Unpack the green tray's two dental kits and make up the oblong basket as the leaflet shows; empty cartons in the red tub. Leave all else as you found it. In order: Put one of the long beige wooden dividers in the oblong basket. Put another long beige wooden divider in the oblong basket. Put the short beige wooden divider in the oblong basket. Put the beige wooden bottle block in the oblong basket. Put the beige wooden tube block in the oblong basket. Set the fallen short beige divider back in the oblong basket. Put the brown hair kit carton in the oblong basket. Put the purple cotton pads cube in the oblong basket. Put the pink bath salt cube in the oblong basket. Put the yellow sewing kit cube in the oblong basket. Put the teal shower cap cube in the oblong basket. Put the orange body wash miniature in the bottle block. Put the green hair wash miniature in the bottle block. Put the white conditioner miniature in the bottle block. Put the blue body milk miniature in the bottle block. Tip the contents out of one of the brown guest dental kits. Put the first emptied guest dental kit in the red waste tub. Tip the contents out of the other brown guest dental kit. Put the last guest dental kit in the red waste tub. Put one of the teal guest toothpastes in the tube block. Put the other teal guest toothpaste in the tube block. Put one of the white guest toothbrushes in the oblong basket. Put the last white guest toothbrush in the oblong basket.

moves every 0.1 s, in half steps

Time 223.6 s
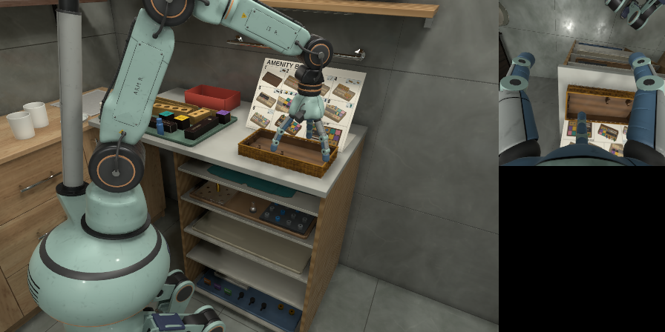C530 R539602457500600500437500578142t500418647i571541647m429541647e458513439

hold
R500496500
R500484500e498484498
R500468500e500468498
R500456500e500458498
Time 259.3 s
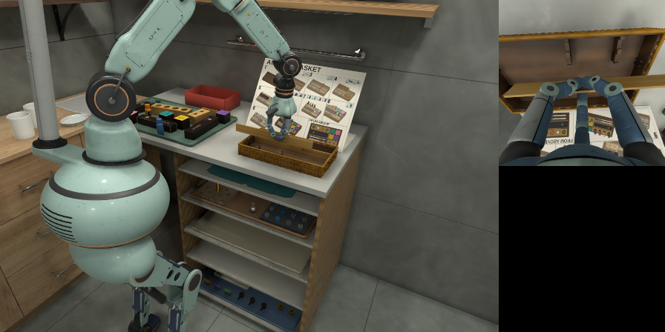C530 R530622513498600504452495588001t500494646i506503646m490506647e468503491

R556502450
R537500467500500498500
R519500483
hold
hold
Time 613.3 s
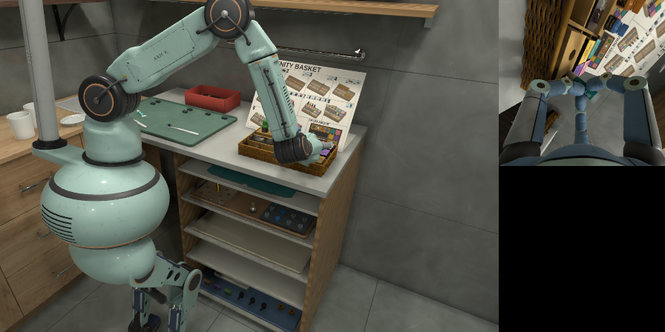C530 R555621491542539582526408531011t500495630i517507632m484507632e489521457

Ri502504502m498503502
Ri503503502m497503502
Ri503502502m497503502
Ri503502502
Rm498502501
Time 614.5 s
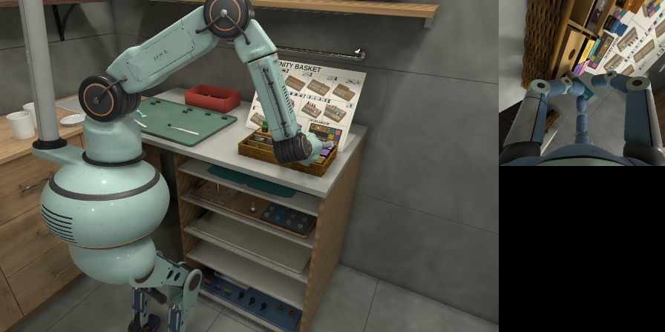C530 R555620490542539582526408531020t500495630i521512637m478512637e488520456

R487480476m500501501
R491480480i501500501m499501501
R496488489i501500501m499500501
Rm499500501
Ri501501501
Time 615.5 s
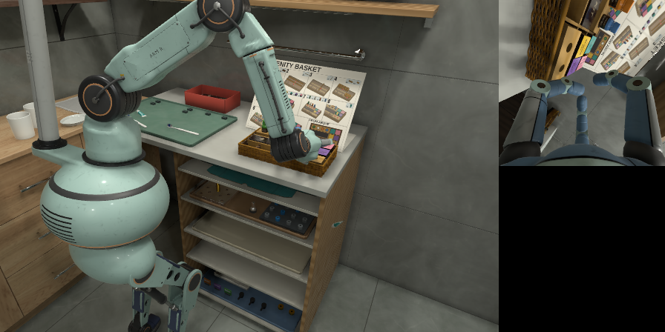C530 R553617486542539582526408531023t500495630i523514639m476514639e486517454

Rm499500501
Rm499501501
Ri501501501
Rm499501501
hold
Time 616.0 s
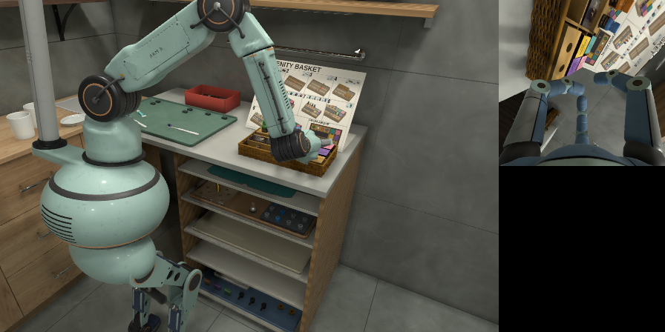C530 R553617486542539582526408531026t500495630i525514640m475515641e486517454

Ri501501501
Rm499500501
hold
Ri501500501
Rm499501501
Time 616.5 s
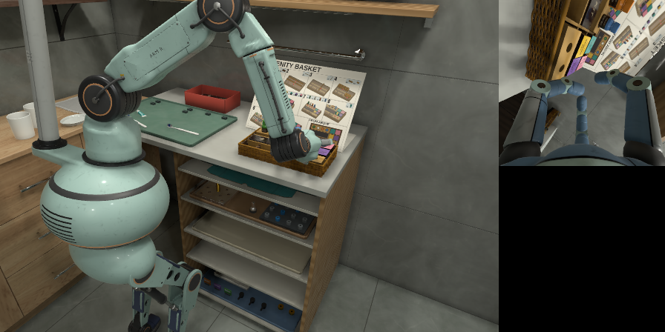C530 R553617486542539582526408531027t500495630i526515642m474515642e486517454

R502494498494498499500i501500501
R510478498479492495500i501501501
R523466497461484492500m499501501
R535470497441472489500i501501501
R545478497425462489500
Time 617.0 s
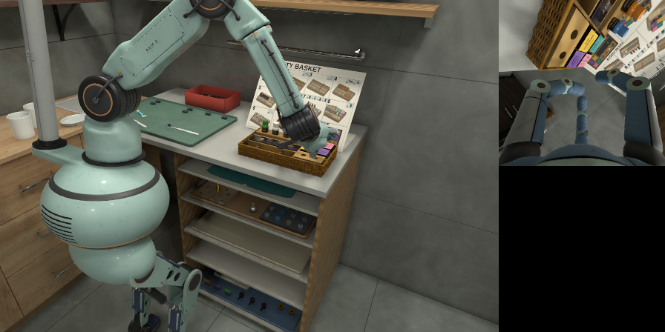C530 R557612485535559573515420558030t500495630i527516643m472516643e480510458

R552482493423454491500i501501501m499500501
R552484493424448495500i501501501
R551486495427446499500m499500501
R549488497435448505500i501500501m499501501
R543492494442450510500i501500501m499501501
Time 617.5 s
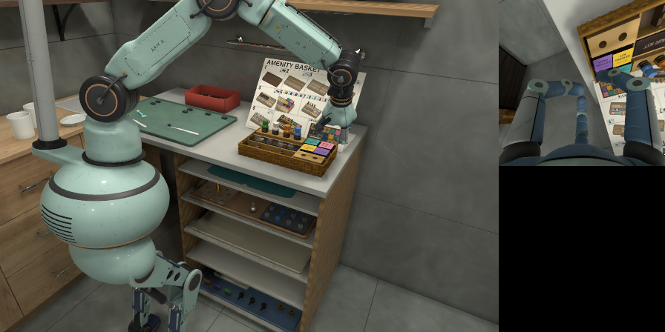C530 R570608483512595530473474593032t500496630i529517644m471517644e483514469

R537494493448454512500i501500501m499501501
R527496496460466510500i502501501m498501501
R516498498475476508500
R508500499487488504500
R502502500i501501501m499501501
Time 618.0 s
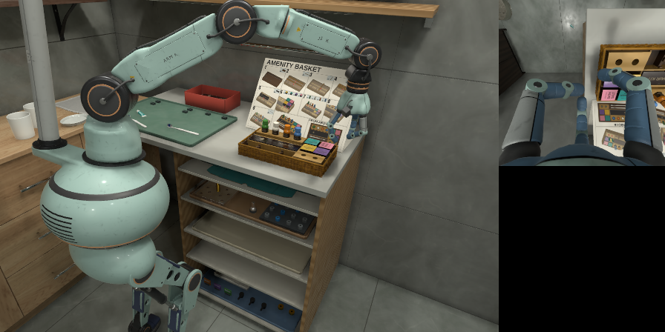C530 R576607481500600501448499585035t500495630i531518646m469518646e492527475

Ri501501501m499501501
Ri501501501
hold
hold
R480492513500516500500
R457482528500536500500
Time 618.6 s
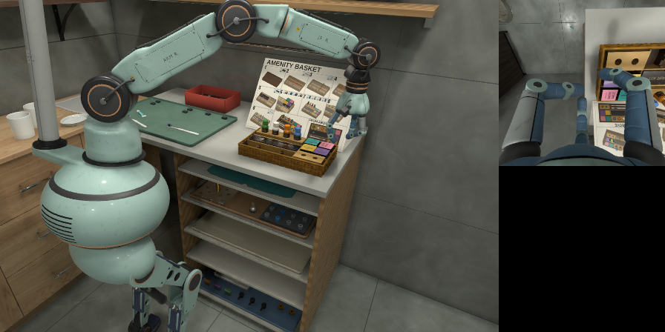C530 R575606482500600500452500588037t500495630i532519647m468519647e490525476

R430482546500556500500
R411490558500574502500
R397494566500586502500
R393496569500590502500
R390494571500592502500
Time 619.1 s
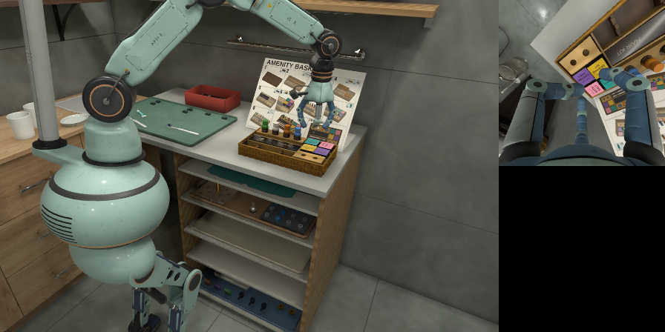C530 R551604497501600500520500598037t500495630i532519647m468519647e472505484

R390494571500592502500
R393494569500590502500
R393494569502592502500
R390494571502592502500
R393496569500590502500
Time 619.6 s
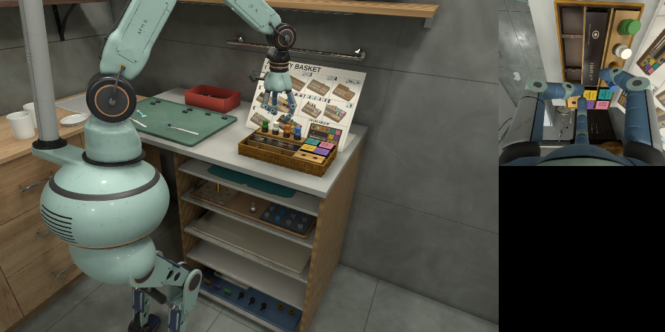C530 R521602517501600500588499548037t500495630i532519647m468519647e452493490

R392496571500592502500
R395494569502590502500
R395494569502592502500
R393494569502592502500
R395494569500590500500
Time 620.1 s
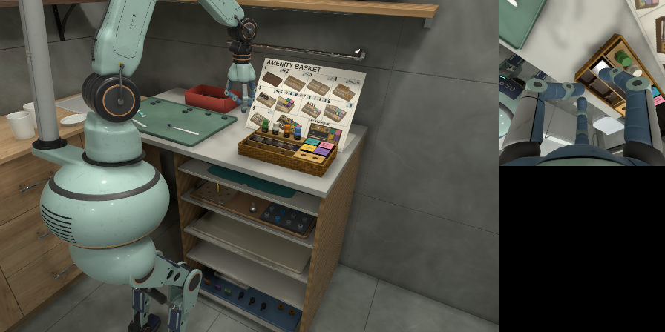C530 R491601536501600500593499464037t500495630i532519647m468519647e437487491

R399494568500586500500
R408496561502580502500
R419496553502570502500
R437498543502554502500
R457498530502538502500
